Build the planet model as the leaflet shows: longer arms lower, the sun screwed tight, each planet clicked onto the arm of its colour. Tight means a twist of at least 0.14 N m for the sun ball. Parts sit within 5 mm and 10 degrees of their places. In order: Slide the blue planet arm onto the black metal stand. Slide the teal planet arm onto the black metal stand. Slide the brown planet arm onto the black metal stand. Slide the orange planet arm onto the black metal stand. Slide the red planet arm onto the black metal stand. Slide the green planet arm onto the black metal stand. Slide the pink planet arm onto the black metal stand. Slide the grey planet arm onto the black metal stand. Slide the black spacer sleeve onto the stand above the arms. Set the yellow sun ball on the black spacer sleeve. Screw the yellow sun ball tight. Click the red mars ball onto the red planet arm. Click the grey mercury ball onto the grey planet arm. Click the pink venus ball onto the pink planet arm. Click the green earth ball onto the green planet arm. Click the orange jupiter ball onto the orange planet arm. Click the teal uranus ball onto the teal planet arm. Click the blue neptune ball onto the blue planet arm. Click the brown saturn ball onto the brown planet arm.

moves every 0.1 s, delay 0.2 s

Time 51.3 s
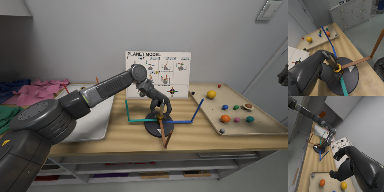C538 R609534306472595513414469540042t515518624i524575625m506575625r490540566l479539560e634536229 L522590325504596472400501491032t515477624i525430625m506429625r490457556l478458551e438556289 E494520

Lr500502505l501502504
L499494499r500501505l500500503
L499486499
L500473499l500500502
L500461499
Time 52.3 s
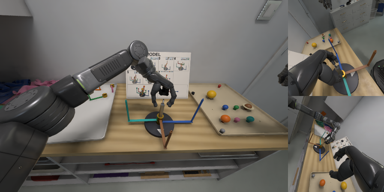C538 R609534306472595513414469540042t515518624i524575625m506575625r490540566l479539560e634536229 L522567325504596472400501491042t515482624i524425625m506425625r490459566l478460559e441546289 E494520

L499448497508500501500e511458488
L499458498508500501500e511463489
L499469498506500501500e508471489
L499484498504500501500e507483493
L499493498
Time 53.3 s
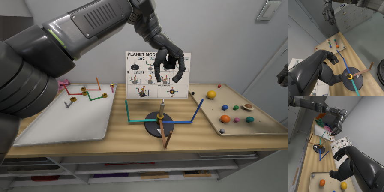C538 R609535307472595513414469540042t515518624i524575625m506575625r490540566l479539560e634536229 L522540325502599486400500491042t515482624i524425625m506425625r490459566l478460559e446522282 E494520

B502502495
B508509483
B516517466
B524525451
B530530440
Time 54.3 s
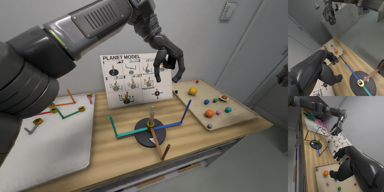C538 R609535307472595513414469540042t515518624i524575625m506575625r490540566l479539560e635535231 L522541326502599486400501491042t515482624i524425625m506425625r490459566l478460559e446522279 E494520

B517518463
B509509481
hold
hold
hold
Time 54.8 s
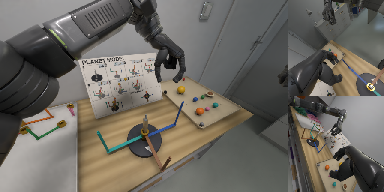C538 R610534306472595513414469540042t515518624i524575625m506575625r490540566l479539560e635536228 L523540325502599486400500491042t515482624i524425625m506425625r490459566l478460559e447522282 E494520

hold
hold
hold
hold
hold
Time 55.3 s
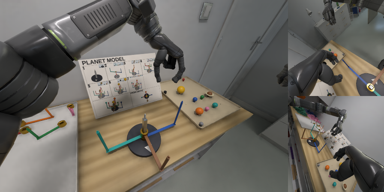C538 R609535307472595513414469540042t515518624i524575625m506575625r490540566l479539560e634536229 L522541325502599486400501491042t515482624i524425625m506425625r490459566l478460559e446522282 E494520

R499503500e499500501 L499504499e505518507
R498512502499500500500e500516507 L499514501499500500500e509545518
R498521503e501531512 L498523503e514564524
R499523502e501538512 L498523502e518564522
R500515497e501530508 L499514498e519550516
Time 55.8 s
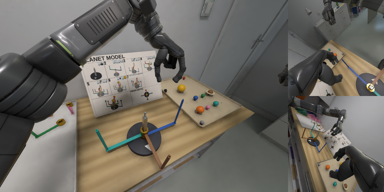C539 R609534305472595513414469540042t515518624i524575625m506575625r490540566l479539560e634534228 L522541324502599485400501491042t515482624i524425625m506425625r490459566l478460559e447526284 E494520

R499502492502500500500e500517503 L500501493502500500500e520530508
R499495492e500505500 L499494493e515512502
hold
hold
L499502500
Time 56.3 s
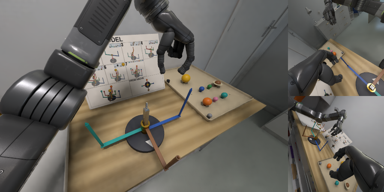C543 R610528297472595514414468540042t515518624i524575625m506575625r490540566l479539560e635536223 L523534316502599486400501491042t515482624i524425625m506425625r490459566l478460559e455538284 E494520

hold
E504501
E521505
E540510
E549512
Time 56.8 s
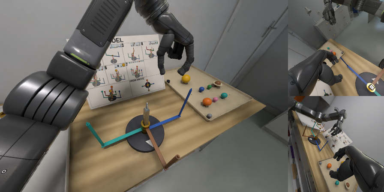C543 R610529297472595514414469541042t515518624i524575625m506575625r490540566l479539560e635536222 L524535316502599486400501492042t515482624i524425625m506425625r490459566l478460559e456538284 E495520

E538509
hold
hold
hold
hold
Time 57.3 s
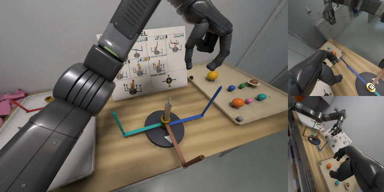C545 R621528277474595518423469555042t515518624i524575625m506575625r490540566l479539560e633535200 L539534311499599486400501509042t515482624i524425625m506425625r490459566l478460559e467537291 E505523

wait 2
L491500500500499500500e492502502
L480501502500497500500e479503506
L465503505500494500500e460504510
L453505507499492500500e445503510
L445506508498490500500e434501506
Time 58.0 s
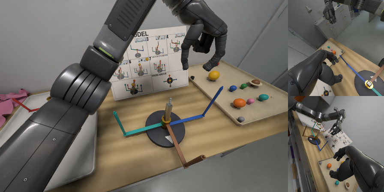C545 R621529277474595519423468555042t515518624i524575625m506575625r490540566l479539560e633535199 L534535312499599486400500507042t515482624i524425625m506425625r490459566l478460559e463538293 E506523

L441506508498489500500e433499501
L441506508499489500500e440504497
L440506508499490500500e447510494
L440506509498490500500e452512492
L439506509498490500500
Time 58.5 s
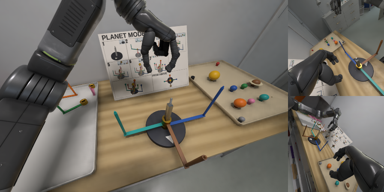C545 R621528277475595519423468555042t515518624i524575625m506575625r490540566l479539560e633535199 L508538317502599485401500489042t515482624i524425625m506425625r490459566l478460559e432539295 E506523

L439507509499489500500
L440507508499489500500
L439506508499489500500
R499499499 L440506509499490500500
L440506509499490500500e465506479
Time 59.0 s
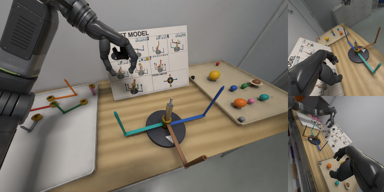C545 R622528276475595519423468555042t515518624i524575625m506575625r490540566l479539560e633535199 L478542321506598483404501471042t515482624i524425625m506425625r490459566l478460559e409545289 E506523

L441507509499490500500e467505478
L440507508499489500500e470505478
L440507508499489500500e474505479
L440506509499489500500e477503479
L441506509499490500500
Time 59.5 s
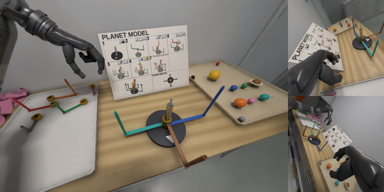C545 R622528277474595519423468555042t515518624i524575625m506575625r490540566l479539560e633535199 L448546326509598483411500454042t515482624i524425625m506425625r490459566l478460559e391549278 E506523

L440507509499490500500
L439508508499489500500
L440507508499489499500
L440506508499489499500
L441506509500490500500
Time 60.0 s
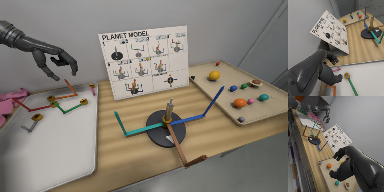C545 R622528277475595519423469555042t515518624i524575625m506575625r490540566l479539560e634535199 L419550332513598483421500438042t515482624i524425625m506425625r490459566l478460559e381551269 E506523

L442506508500490500500
L442507508500489500500e497489497
L442509508499489500500
L448517507500491500500
L459528506500493500500
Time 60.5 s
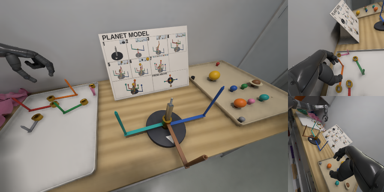C545 R622528277475595519423469555042t515518624i524575625m506575625r490540566l479539560e634535199 L389554337518597485434500425042t515482624i524425625m506425625r490459566l478460559e378549265 E506523

L474539504500495501500
L488541501
L497534499
L499523499
L500511499
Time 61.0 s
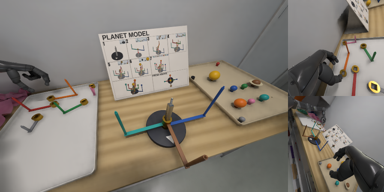C545 R622528277475595518423469555042t515518624i524575625m506575625r490540566l479539560e634535199 L375570339520597486441500419042t515482624i524425625m506425625r490459566l478460559e377551263 E506523

hold
hold
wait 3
L501499499
L502499499
hold
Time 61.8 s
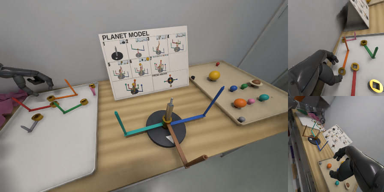C545 R622528277475595519423469555042t515518624i524575625m506575625r490540566l479539560e634535199 L375575339519597486441500419042t515482624i524425625m506425625r490459566l478460559e375555261 E506523

hold
hold
L501507497
L502516496500501500500
L502523495
L502523497
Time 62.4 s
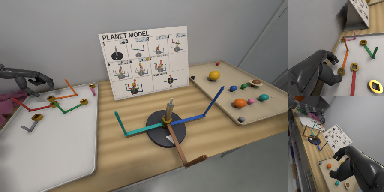C545 R622528277475595519423469555042t515518624i524575625m506575625r490540566l479539560e634535199 L375577339519597486441500419042t515482624i524425625m506425625r490459566l478460559e375555261 E506523

L501518498
L500511499
L500505499
hold
hold
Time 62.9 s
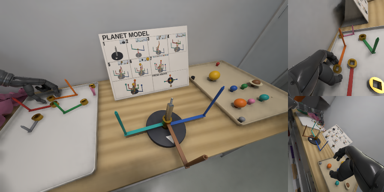C545 R622528277475595519423469555042t515518624i524575625m506575625r490540566l479539560e634535199 L376586338519597486441500420042t515482624i524425625m506425625r490459566l478460559e373560257 E506523

Lt500498500i500502500m500502500
Lt500495500i500504500m500504500
Li500504500
Lt500496500i500504500m500504500
Lt500497500i500504500m500504501
Lt500497500i500504500
Lt500497500i500504500m500504500
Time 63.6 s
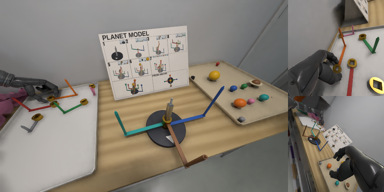C545 R622528277475595519423469555042t515518624i524575625m506575625r490540566l479539560e634535199 L376586338519597486441500419034t515477624i524429625m506428625r490459566l478460559e373560257 E506523

Lt500496500i500504500m500505500
Lt500501500i500504500m500501500
Lt500497500i500501500m500501500
Lt501486497i499505499m500506498r500500498l501500499
Lt502476493i499509497m499510496r500500497l501500497
L500499499t502474491i498511496m499512495
L500493499t502474491i498512496m499513495r500500497l501500498
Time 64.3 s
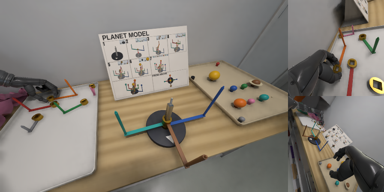C545 R622528277475595519423469555042t515518624i524575625m506575625r490540566l479539560e634535199 L376586338519597486441500419025t516474624i524435625m507432625r490459565l479460558e373560257 E506523

L500484499t502475492r500500497l500500498
L500470499l500500498e503485508
L500458499r500500497l500500498
L500448499
L501444499r500499497l500499498
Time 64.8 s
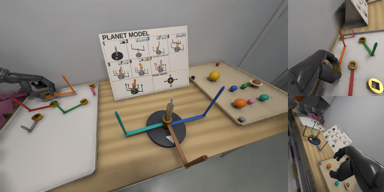C545 R622528277475595519423469555042t515518624i524575625m506575625r490540566l479539560e634535199 L376578338519597486441500420023t516473624i523435625m506433625r490460560l479460554e373558258 E506523

L504441499500499500500
L508443497500498500500
L520450493500494500500t501476492r500499499l500499499
L533460489500489500500
L545475485500485500500e483512479
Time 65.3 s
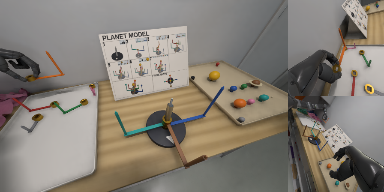C545 R622529277475595518423469555042t515518624i524575625m506575625r490540566l479539560e634535199 L378551338520597486443500418023t516473624i523435625m506433625r490459557l478459552e379544266 E506523

L552486483500484499500r500499499e482513475
L555494481500483499500
L557496481500483499500
L556497482500483499500
L556497483500483498500
